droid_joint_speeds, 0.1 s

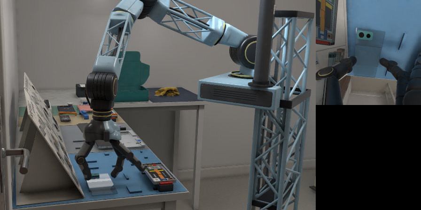R joints -41 64 47 93 -60 50 -120, 279 683 850, 0 0 -100, -60 -80 0, 61, tips 0 -43 176, 30 124 158, 0 41 178, -30 125 157. Torso joints 573. Base. Camera -505 1652 1336, 50 -84 -21, -85 -52 3

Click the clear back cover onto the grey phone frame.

[-0.03, 0.00, -0.03, -0.02, 0.04, -0.01, 0.14, 0.60, 0.000, 0.000, 0.000, 0.000, 0.000, 0.000, 0.000, 0.000, 0.000, 0.000, 0.000, 0.000, 0.000, 0.000, 0.000, 0.00]
